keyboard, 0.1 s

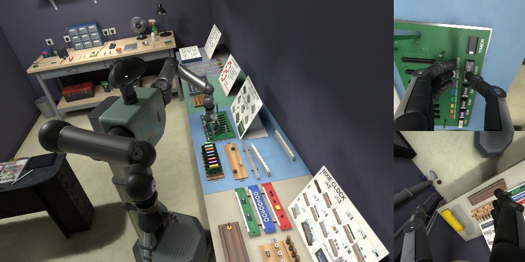R -211 737 473, 0 100 0, 34 0 94, 126, tips 0 -75 145, 23 74 147, 0 74 147, -23 74 147. L -40 1145 1546, 1 100 0, -99 1 -13, 22, tips 0 21 145, 23 -19 147, 0 -19 147, -23 -19 146. Base. Camera 1188, -8 59 80, 99 13 0

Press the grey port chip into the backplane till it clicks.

L> f3
